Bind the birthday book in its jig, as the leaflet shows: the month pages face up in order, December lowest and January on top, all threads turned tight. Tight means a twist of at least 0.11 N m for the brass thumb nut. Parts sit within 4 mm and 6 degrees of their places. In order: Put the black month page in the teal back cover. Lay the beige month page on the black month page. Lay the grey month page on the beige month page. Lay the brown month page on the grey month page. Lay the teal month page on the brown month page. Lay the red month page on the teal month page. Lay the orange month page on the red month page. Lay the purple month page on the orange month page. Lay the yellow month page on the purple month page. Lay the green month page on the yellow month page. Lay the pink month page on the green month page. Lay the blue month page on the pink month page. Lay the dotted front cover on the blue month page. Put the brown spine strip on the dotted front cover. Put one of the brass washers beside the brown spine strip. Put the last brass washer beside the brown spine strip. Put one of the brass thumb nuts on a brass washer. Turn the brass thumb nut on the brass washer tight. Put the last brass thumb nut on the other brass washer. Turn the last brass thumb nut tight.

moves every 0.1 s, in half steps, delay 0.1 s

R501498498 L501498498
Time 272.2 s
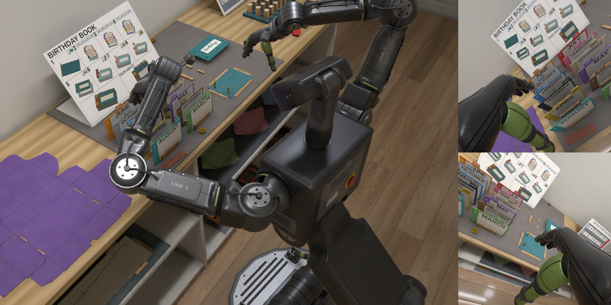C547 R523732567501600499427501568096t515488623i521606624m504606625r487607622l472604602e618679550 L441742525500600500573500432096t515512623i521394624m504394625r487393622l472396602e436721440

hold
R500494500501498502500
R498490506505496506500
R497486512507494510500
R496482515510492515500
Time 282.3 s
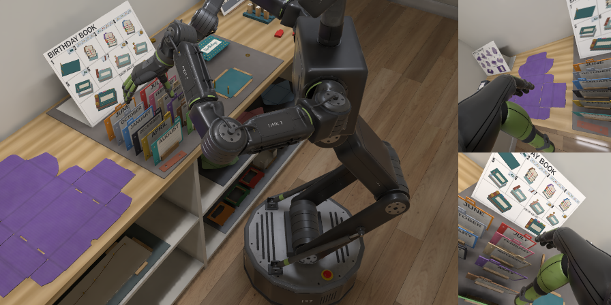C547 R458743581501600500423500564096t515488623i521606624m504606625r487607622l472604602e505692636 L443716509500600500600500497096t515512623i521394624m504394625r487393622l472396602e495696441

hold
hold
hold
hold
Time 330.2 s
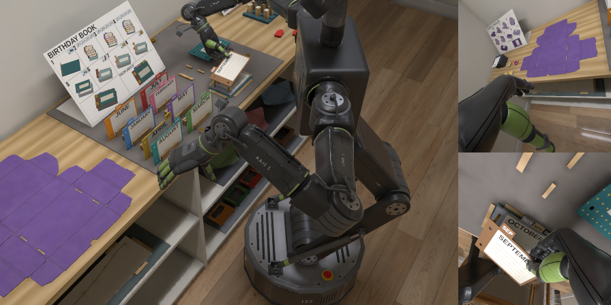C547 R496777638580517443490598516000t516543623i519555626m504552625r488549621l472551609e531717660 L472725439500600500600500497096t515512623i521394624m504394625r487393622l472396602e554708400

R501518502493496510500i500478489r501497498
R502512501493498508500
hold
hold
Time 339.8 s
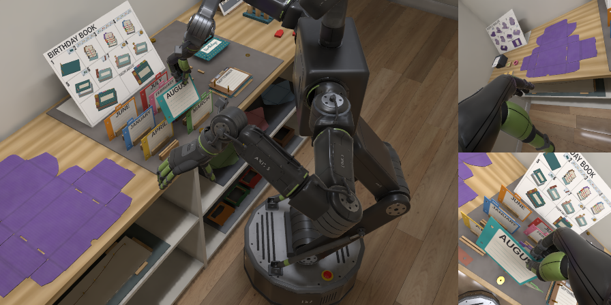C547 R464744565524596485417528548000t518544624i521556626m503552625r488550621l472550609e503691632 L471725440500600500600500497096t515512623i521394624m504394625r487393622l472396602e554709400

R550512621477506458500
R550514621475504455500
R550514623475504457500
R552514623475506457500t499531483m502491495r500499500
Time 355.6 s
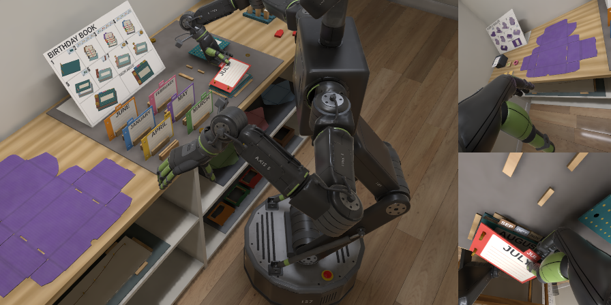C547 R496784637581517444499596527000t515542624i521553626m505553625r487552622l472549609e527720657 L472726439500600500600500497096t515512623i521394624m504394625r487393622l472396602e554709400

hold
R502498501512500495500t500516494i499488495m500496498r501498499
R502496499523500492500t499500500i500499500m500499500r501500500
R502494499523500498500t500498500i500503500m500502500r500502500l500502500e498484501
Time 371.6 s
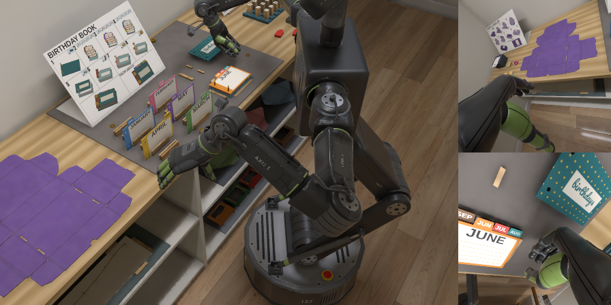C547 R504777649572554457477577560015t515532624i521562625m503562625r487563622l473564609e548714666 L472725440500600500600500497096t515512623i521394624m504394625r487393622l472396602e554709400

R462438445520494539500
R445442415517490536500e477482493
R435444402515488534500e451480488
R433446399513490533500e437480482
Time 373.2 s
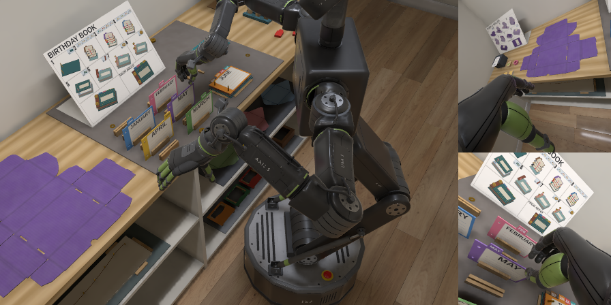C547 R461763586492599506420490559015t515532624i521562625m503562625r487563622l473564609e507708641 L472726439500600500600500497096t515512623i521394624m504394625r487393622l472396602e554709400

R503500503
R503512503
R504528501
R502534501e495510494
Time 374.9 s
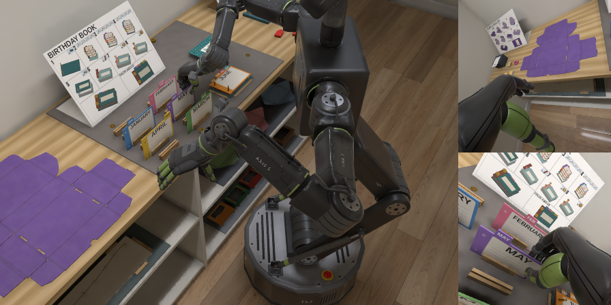C547 R461775586492599506420490559015t515532624i521562625m503562625r487563622l473564609e506713641 L472726439500600500600500497096t515512623i521394624m504394625r487393622l472396602e554708400

hold
Rt500504500i500496500m500495500r500494500l500496500
Rt500504500i500495500m500495500r500494500l500496500
Rt500504500m500495500r500494500l500496500
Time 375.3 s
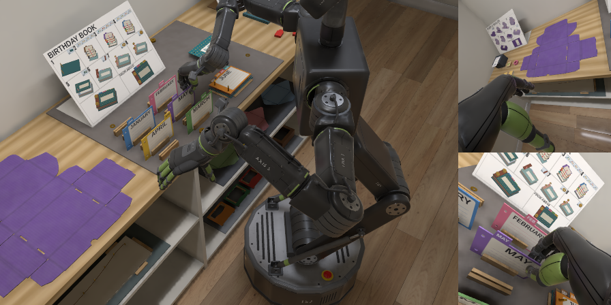C547 R461775586492599506420490559006t515536624i521557625m504557626r487556622l472559609e506713641 L472726439500600500600500497096t515512623i521394624m504394625r487393622l472396602e554708400

Rt500504500i500495500m500495500r500499499l500496500
Rt500504500i500495500m500500499l500495500
Rt500504500
R504498501t501506498i500496498m500496498r501498499l500494500
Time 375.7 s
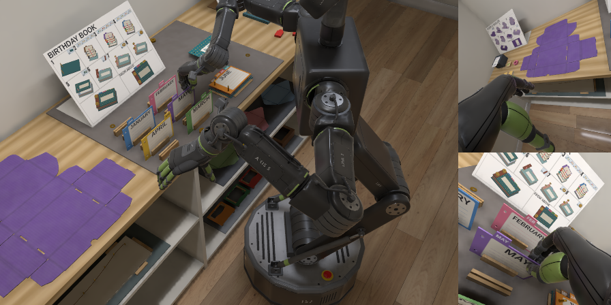C547 R461775586492599506420490559000t515540625i521554626m504555625r487556622l472554609e506713641 L472726439500600500600500497096t515512623i521394624m504394625r487393622l472396602e554708400

Rt502518492i499489495m500491497
R504490501t504529485i498483491m501488495r501496498
R504472501t504531483i498481491r500496498
R505448506498492499500m501488494
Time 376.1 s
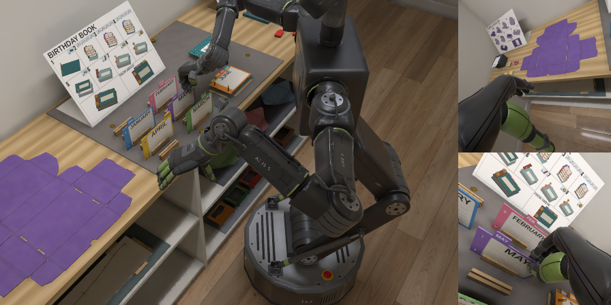C547 R461773586492600506419490558000t515542624i517553625m504553625r488555621l472550609e506712641 L471726439500600500600500497096t515512623i521394624m504394625r487393622l472396602e554708400

R509428511497480497500
R518434530490480485500
R529450556482490470500m501490495r501499500
R539460574474500459500
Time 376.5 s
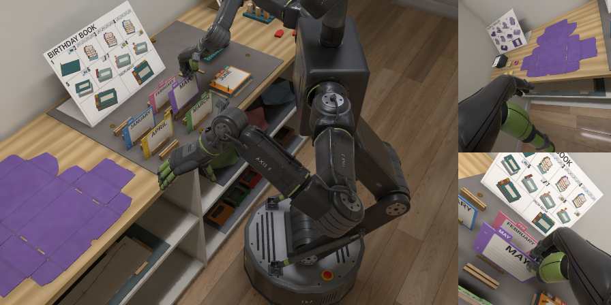C547 R465760592504600498413504549000t517543623i521554626m503552625r488553620l472549609e517705651 L472726439500600500600500497096t515512623i521394624m504394625r487393622l472396602e554708400

R544464577474504455500
R545466575474506455500t502529484i498480490r500499500
R545468574474506455500
R545472574474506455500
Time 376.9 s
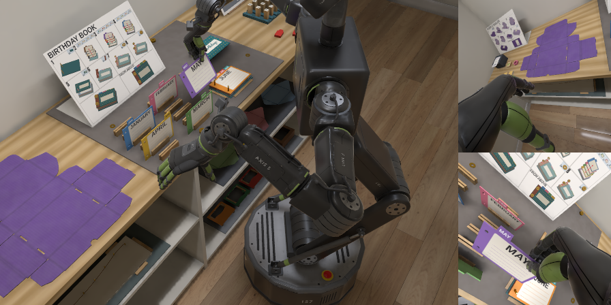C547 R476752608536591478423542548000t517543623i520554626m503552625r488553621l472549609e533705661 L472726439500600500600500497096t515512623i521394624m504394625r487393622l472396602e554708400

R545480574474504455500
R544494569474504455500t501529484r500498499
R542512564474506455500
R537536561474506455500
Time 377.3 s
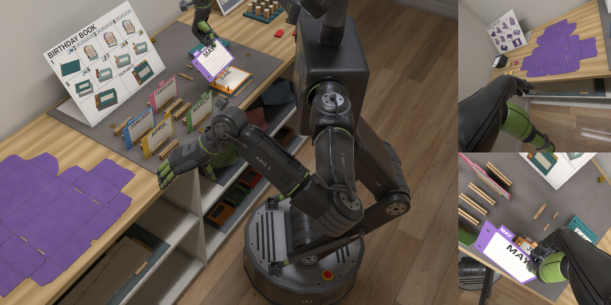C547 R486750622561568459444574539000t516543623i520554626m503552625r488552620l472549609e540707664 L472725439500600500600500497096t515512623i521394624m504394625r487393622l472396602e554708400

R534560556474504455500
R531580551475504455500
R530592546475504455500
R528588539478504460500e463530485
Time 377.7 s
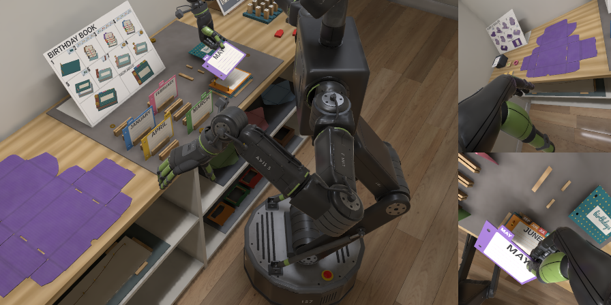C547 R493765633577534447475594523000t516543623i520554626m503552625r488552620l472549609e536713662 L472725439500600500600500497096t515512623i521394624m504394625r487393622l472396602e554708400

R524572532482504468500
R515544521489504480500t500529484i499479489
R508518509
R504502501
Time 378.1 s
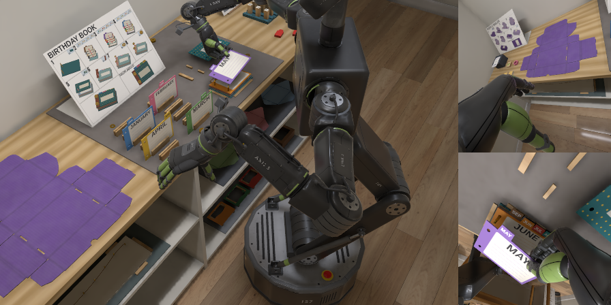C547 R496776638580515442492599514000t516543623i521554625m503552625r488552620l472549609e531718660 L471725440500600500600500497096t515512623i521394624m504394625r487393622l472396602e554709400

hold
hold
hold
hold
R501498498t499529484i498479490
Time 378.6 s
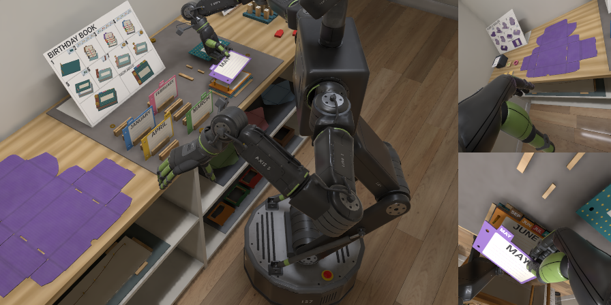C547 R496776638580516442491598515000t516543623i522554625m503552625r488552620l472549609e531718660 L472725439500600500600500497096t515512623i521394624m504394625r487393622l472396602e554709400

hold
R501498498
hold
hold
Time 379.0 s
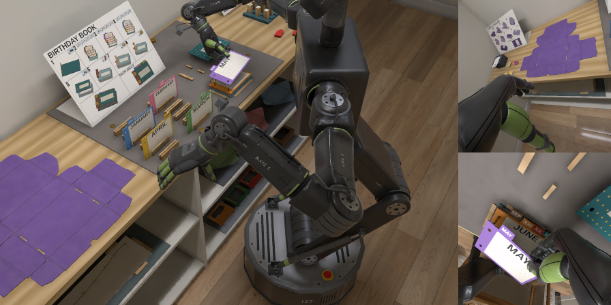C547 R496776638580516442491598515000t515543623i519554625m503552625r488552620l472549609e531718660 L472725439500600500600500497096t515512623i521394624m504394625r487393622l472396602e554709400

R502506499498498501500
R502514499496498501500t499528485i500478489
R502516499496500501500
R502516499497500503500
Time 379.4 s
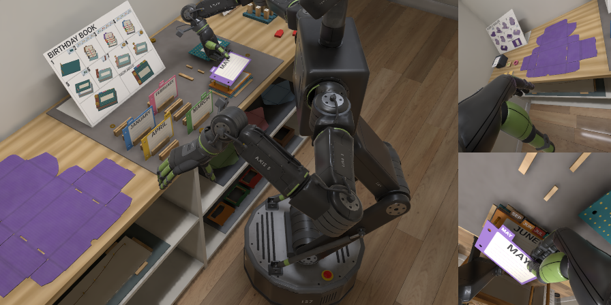C547 R496778637580515442490599512000t516543623i520554625m503552625r488552620l472549609e530719659 L472726439500600500600500497096t515512623i521394624m504394625r487393622l472396602e554709400

hold
R502502501
hold
hold
hold
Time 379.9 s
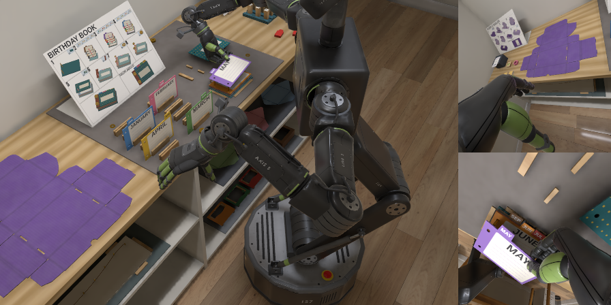C547 R496780637580516442489599512000t516543623i521554625m503552625r488552620l472549609e530719659 L472725439500600500600500497096t515512623i521394624m504394625r487393622l472396602e554709400

hold
hold
R504498499498500499500
hold
Rt498528485m501491496r500498499
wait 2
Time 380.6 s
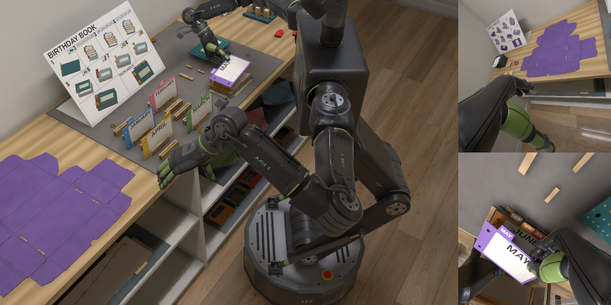C547 R496780637580515442490599511000t515543623i521554625m503552625r488552620l472549609e531720659 L472725439500600500600500497096t515512623i521394624m504394625r487393622l472396602e554709400

R500498500504498499500
R498500499507498498500
R498504499
R502506501
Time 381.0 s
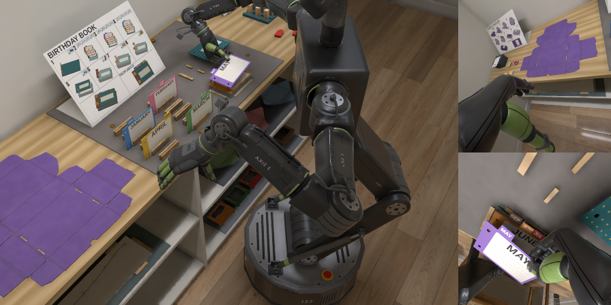C547 R496780637581516444490599514000t515543623i521554625m503552625r488552620l472549609e529720659 L472725439500600500600500497096t515512623i521394624m504394625r487393622l472396602e554709400

R504506501501500498500
R504506501502500499500t497527485
R502506499505500497500
R504504499506500495500
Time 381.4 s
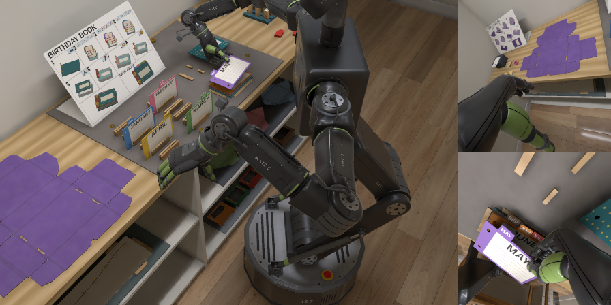C547 R496782638581516444491598515000t515543623i521554625m503552625r488552620l472549609e529720658 L472725439500600500600500497096t515512623i521394624m504394625r487393622l472396602e554709400

R504504499507500496500
R502504499507500496500
R502504499507500496500
R502504499506500495500
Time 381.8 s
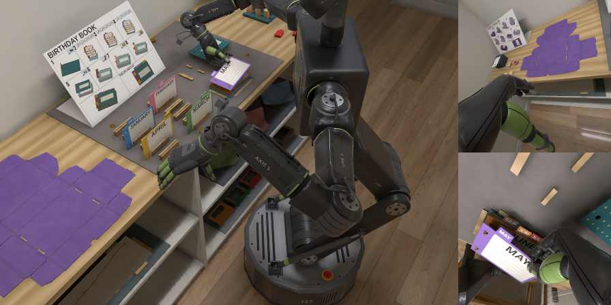C547 R496783637582516445495598520000t515542623i521553625m503552625r487552620l472549609e528721658 L472726439500600500600500497096t515512623i521394624m504394625r487393622l472396602e554709400

R500502500503500497500
R500500500502500499500
R502498501
hold
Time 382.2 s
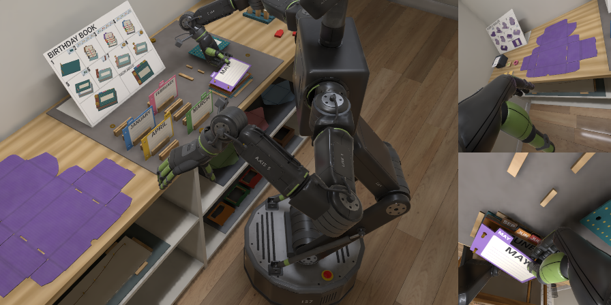C547 R496784637582515445497597523000t515542623i521553625m503552626r487553621l472549609e527721657 L472726439500600500600500497096t515512623i521394624m504394625r487393622l472396602e554709400

R502498501502500501500t498522490i499485493m502493496
R502496501512500495500t499508497i500495498m501498499r500499500
R502496501521500493500t500499500i500501500m500501500r500501500l500501500
R502494499521500500500t500497500i501503500m499503500r500503500l500504500
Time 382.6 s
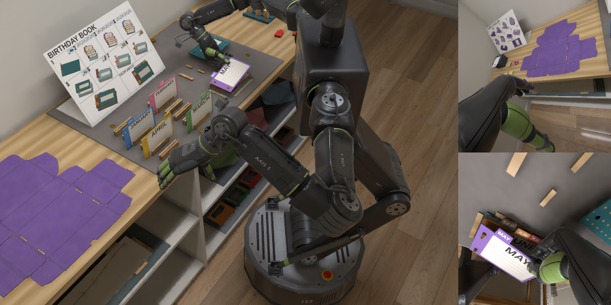C547 R496784637582517445498596526000t515541624i520553625m504553626r487553621l472549609e527721657 L472726439500600500600500497096t515512623i521394624m504394625r487393622l472396602e554709400

R504492501519500508500t500496500i500506500m499505500r500504500l499505500
R512492510517500513500t500492500i500509500m500509500r500509500l500513500
R520494518513502514500t500492500i500506500
R523494521511502514500t500495500m501504499r500505500l501507500
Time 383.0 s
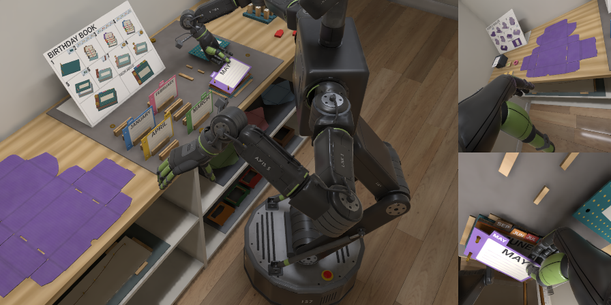C547 R498783639581529449493591541010t515535624i521560625m503560626r487560621l472558609e532717660 L472726439500600500600500497096t515512623i521394624m504394625r487393622l472396602e554709400

R524496526509500513500r500501500l501504500
R527498531m501499500l500502500
R528496533503500505500
R524486532505498512500
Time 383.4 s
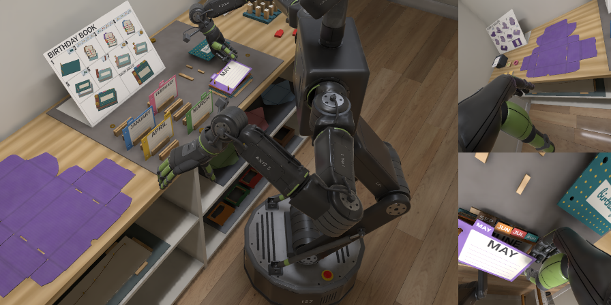C547 R503783645578538450487588546015t515531624i521562625m504562625r487563621l472564609e541715664 L472725439500600500600500497096t515512623i521394624m504394625r487393622l472396602e554709400

R517472528508498521500t500501501
R507456512513496533500
R492444491519494541500
R474438455521494542500
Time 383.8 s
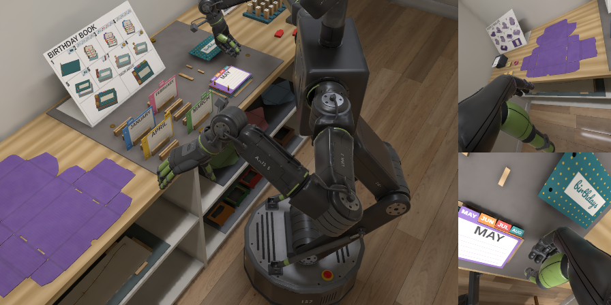C547 R505778650572552454473582551015t515532624i521562625m504562626r487563621l472565609e551713667 L472725440500600500600500497096t515512623i521394624m504394625r487393622l472396602e554709400

R459438419520494539500
R448442399517494534500
R444446392516492532500e447482489
R444448390516492532500e430476484
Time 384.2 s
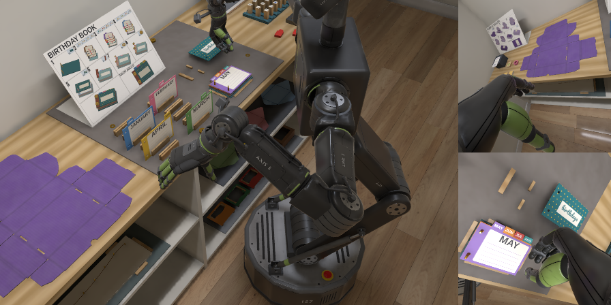C547 R495765632552579469446559560014t515532625i521562625m504562626r487563621l472565609e550710667 L472725439500600500600500497096t515512623i521394624m504394625r487393622l472396602e554709400

R445448388516494530500e414472475
R445454388514494529500
R443462388514494529500
R441474387513494527500
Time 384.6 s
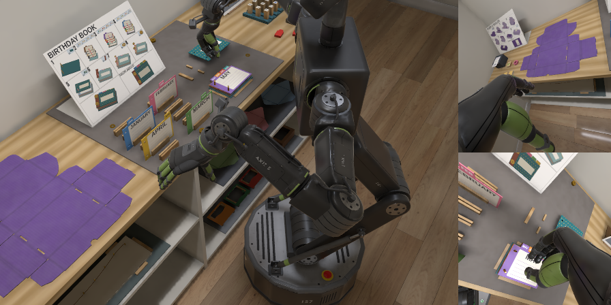C547 R482755608533593482431537563014t515532625i521562625m504562626r487563621l472565609e529704659 L472726439500600500600500497096t515512623i521394624m504394625r487393622l472396602e554709400

R439488387512494524500
R437498386510496522500e395478411
R437504388511496520500
R439506388511496520500
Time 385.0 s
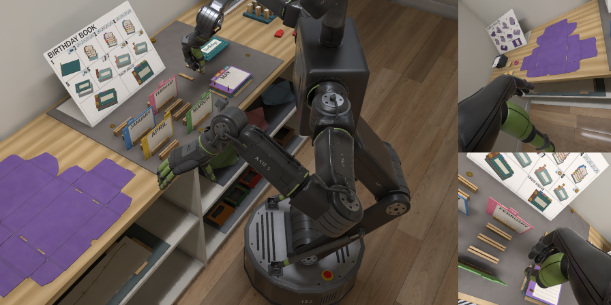C547 R469754587519598491425520563014t515532625i521562625m504562626r487563621l472565609e511700645 L472726439500600500600500497096t515512623i521394624m504394625r487393622l472396602e554709400

R439506388508496521500
R438508390508494521500
R438514390510494522500
R441532395511496520500
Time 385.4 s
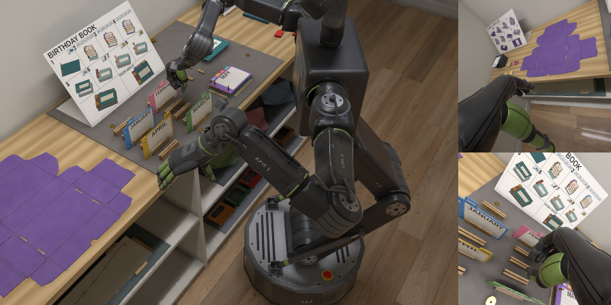C547 R453756559503600501420502560014t515532625i521562625m504562626r487563621l472565609e492699614 L472726439500600500600500497096t515512623i521394624m504394625r487393622l472396602e554709400

R448546408510496517500
R469534447505498512500
hold
R500498506
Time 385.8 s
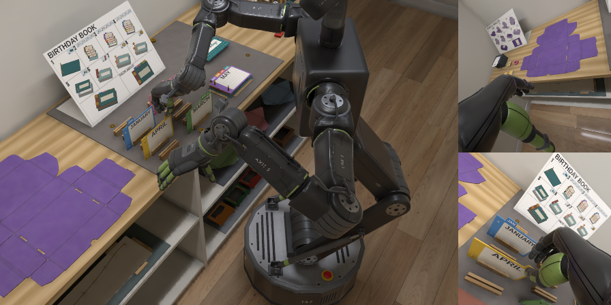C547 R443763543493600507420490559014t515532625i521562625m504562626r487563621l472565609e488703599 L471726439500600500600500497096t515512623i521394624m504394625r487393622l472396602e554709400

hold
R501500502
R502514501
R503528503
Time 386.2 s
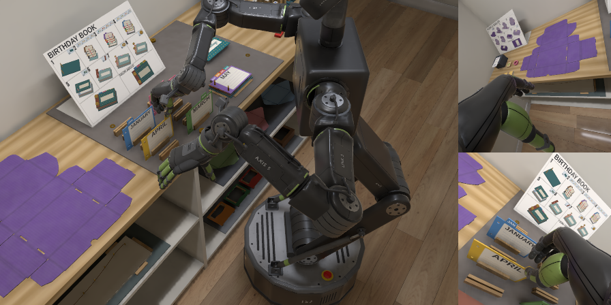C547 R443763544492599506420490559014t515532625i521562625m504562626r487563621l472565609e488704599 L472725439500600500600500497096t515512623i521394624m504394625r487393622l472396602e554709400

R503534505
R503534505
R501532502
R502530501
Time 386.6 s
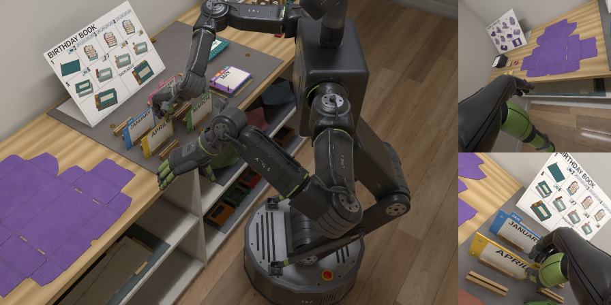C547 R443771544492599506420490559014t515532625i521562625m504562626r487563621l472565609e487708598 L472726439500600500600500497096t515512623i521394624m504394625r487393622l472396602e554709400

R502520501
hold
hold
hold
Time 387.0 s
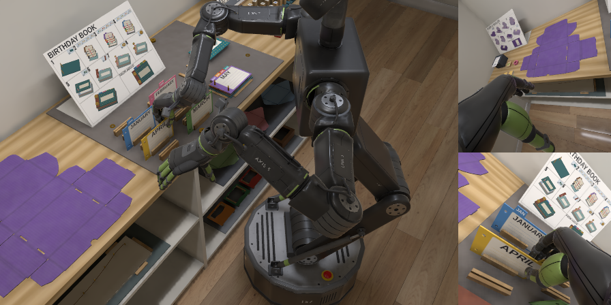C547 R443775544492599506420490559014t515532625i521562625m504562626r487563621l472565609e487710598 L472726439500600500600500497096t515512623i521394624m504394625r487393622l472396602e554709400

hold
hold
R501496504
hold
R503498503
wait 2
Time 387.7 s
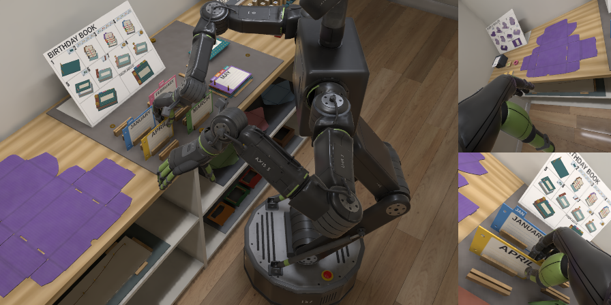C547 R443775544492599506420490559014t515532625i521562625m504562626r487563621l472565609e487709598 L472726439500600500600500497096t515512623i521394624m504394625r487393622l472396602e554709400

Rt500506500i500497501m500494500r500496500l500495500
hold
Rt500506499i500496500m500494499r500496500l500495500
Rt500506500i500493500m500494500r500496500l500495500
Rt500505500m500494500r500496500l500495500
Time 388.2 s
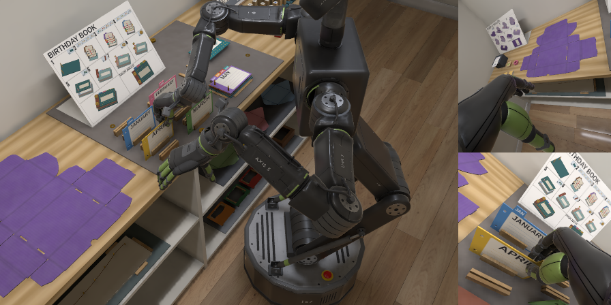C547 R443775544492599506420490559004t515538624i521558626m504556625r487559621l472559609e487709598 L472726439500600500600500497096t515512623i521394624m504394625r487393622l472396602e554709400

Rt500504500i500494500m500498500r500496500l501495500
R501496502t501507497i500496498m500497498r500491500l501493500
R501480502t502520491i499490495m500494496
R502458501499498502500t504531484i499484492m501490495r501496498
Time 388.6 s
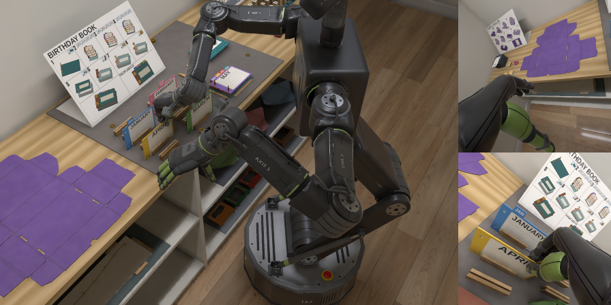C547 R443774544492599506420490559000t515540625i521553626m504554626r487554622l472552609e487709598 L472726439500600500600500497096t515512623i521394624m504394625r487393622l472396602e554709400

R502424501499494502500t505534481i499484492m501490495r502493497l500499500
R503396503500490500500i499484492
R507378510499486498500t503533482i497483492r501496498
R514382525496482493500t502532483i497481491r501497498
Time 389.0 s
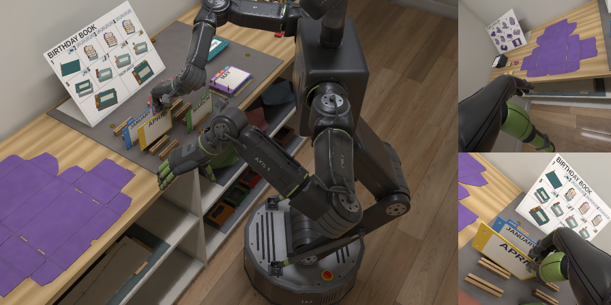C547 R443756544491599505416490554000t516543623i519555625m505552625r488549621l473550609e489697603 L472726439500600500600500497096t515512623i521394624m504394625r487393622l472396602e554709400

R530418563485488479500t502529484i503479490r500498499
R548462599477498464500i503478490r500499500
R559488619475504457500
R562498622474504455500
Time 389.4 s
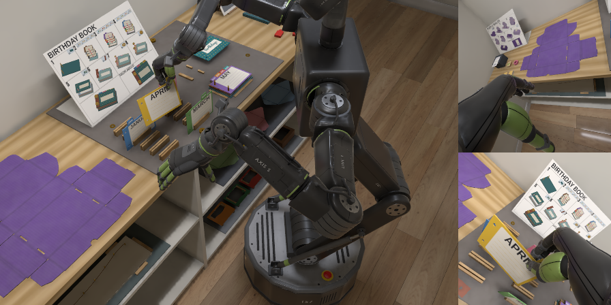C547 R451742559510599493413512549000t518544623i520555626m505552625r488548620l473550609e498694626 L472726439500600500600500497096t515512623i521394624m504394625r487393622l472396602e554709400

R565502621474506453500
R565502619474506453500t500529485r500498499
R563504618474504455500
R562504622474504455500
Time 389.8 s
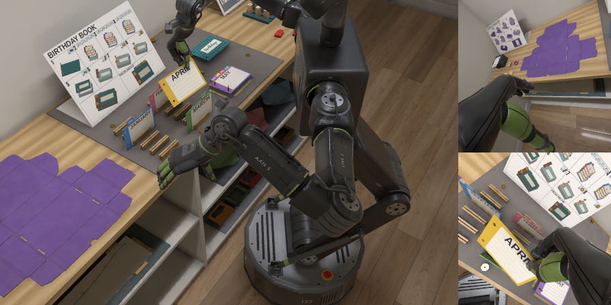C547 R466741584541587474425549546000t518544623i520555626m505552625r488548620l473550609e514700648 L472726439500600500600500497096t515512623i521394624m504394625r487393622l472396602e554709400

R564504623474506453500
R565508621474506453500t499529485r501497499
R564518616474506455500
R563534612475504455500
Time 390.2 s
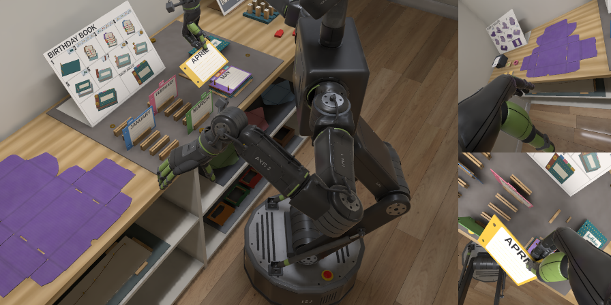C547 R480742609565562456449578535000t517544624i520555626m505552625r488548620l473550609e530707659 L472726439500600500600500497096t515512623i521394624m504394625r487393622l472396602e554709400

R556562600477504458500
R546590584480504463500t498528485
R536610569482502468500e506532502
R530614555485502473500
